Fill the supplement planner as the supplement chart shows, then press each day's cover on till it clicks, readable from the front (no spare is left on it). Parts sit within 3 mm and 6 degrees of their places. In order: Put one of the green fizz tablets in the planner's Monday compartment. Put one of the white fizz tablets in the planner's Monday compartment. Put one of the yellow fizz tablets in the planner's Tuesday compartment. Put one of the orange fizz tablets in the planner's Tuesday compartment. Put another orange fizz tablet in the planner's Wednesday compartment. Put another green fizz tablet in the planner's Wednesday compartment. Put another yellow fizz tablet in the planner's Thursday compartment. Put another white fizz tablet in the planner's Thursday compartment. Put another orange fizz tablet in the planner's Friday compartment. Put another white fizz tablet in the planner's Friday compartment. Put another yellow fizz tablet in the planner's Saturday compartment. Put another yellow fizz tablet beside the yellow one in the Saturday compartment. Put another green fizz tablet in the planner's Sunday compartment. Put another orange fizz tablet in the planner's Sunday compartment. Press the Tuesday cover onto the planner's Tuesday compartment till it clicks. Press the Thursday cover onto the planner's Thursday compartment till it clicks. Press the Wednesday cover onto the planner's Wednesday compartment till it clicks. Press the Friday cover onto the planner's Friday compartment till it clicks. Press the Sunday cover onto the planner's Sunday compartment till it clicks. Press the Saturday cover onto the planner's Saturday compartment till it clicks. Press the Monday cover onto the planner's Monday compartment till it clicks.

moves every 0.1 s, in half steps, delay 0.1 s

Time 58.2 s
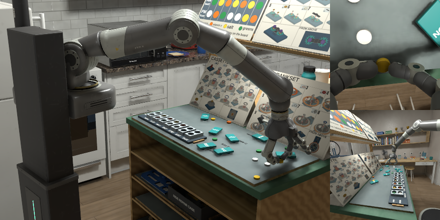C518 R603660599513599507585485551014t500478658i530612667m500515660r470613667e513540587

R424490578500498502500i500493504e479436526
R420500584i500493504r500495503e480444530
R420500586r500494503
R420500586
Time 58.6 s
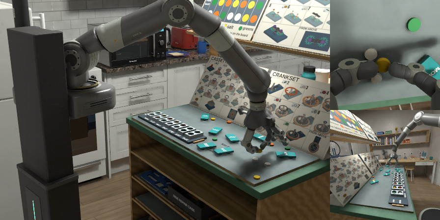C518 R587658616513599507584486552013t500478658i530602673m500515660r470605671e508524593

R420500584
R420500584
R420500584500498502500
R420500584
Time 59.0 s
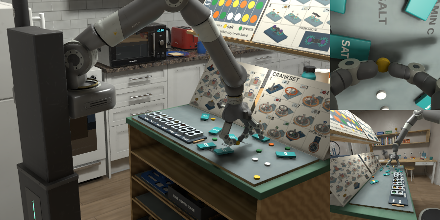C518 R569658635512599507584486552013t500478658i530601673m500515660r470601673e503514605

R420498584501498502500
R420500584
R420500584500498500500
R420500584
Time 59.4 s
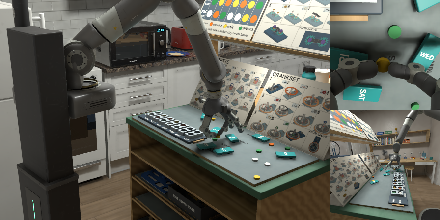C518 R551658654512599508584486553013t500478658i530601673m500515660r470601673e498507619

R420500584
R421500582500498502500
R426500579
R442500560
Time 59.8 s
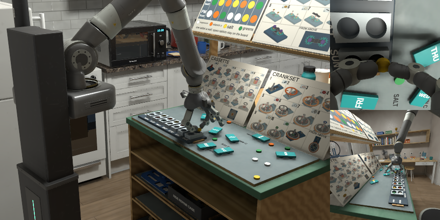C518 R533658672511599508583486554013t500478658i530601673m500515660r470601673e490503635

R462500538
R482506516
R497512505
hold
